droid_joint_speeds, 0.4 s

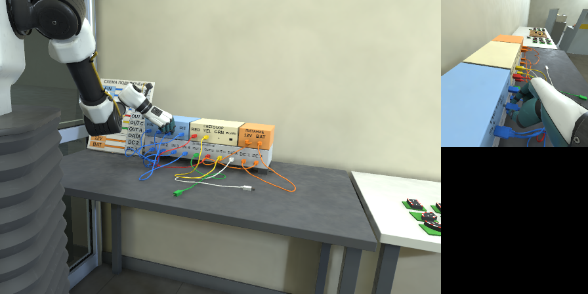R joints 31 11 66 -38 -90 129, 536 -472 146, 46 -32 -83, -57 -82 0, 2, tips 12 35 123, 16 59 125, 7 45 63, -10 43 56, -22 42 51. Torso joints 417. Base. Camera -781 -358 395, 94 -25 -23, -24 -97 6

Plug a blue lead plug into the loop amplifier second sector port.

[0.11, -0.01, -0.18, -0.03, 0.01, 0.09, 1.00, 0.003, -0.001, 0.002, 0.000, 0.000, 0.000, 0.000, 0.000, 0.000, 0.000, 0.000, 0.000, 0.000, 0.000, 0.000, 0.000, 0.000, 0.000, 0.000]
